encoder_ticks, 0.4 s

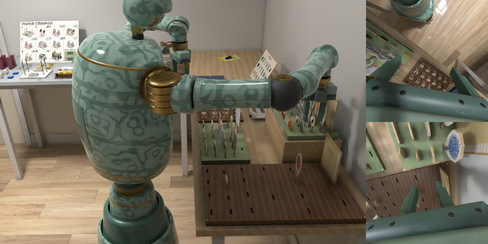R joints 102 40 -90 73 -125 114 -70, 586 -292 193, 0 0 -100, 91 -42 0, 40. L joints 113 61 -90 141 -113 113 -137, 320 222 220, 0 0 -100, 0 100 0, 110. Torso joints 308. Base. Camera -249 -1078 748, 36 81 -47, 91 -42 -2
3211,2509,1023,2879,620,3345,1248,40,3330,2743,1020,3654,762,3330,495,110,308,0,0,2048

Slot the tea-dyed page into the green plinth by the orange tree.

3183,2523,1001,2719,639,3286,1102,40,3330,2743,1020,3654,762,3330,494,110,308,0,0,2048
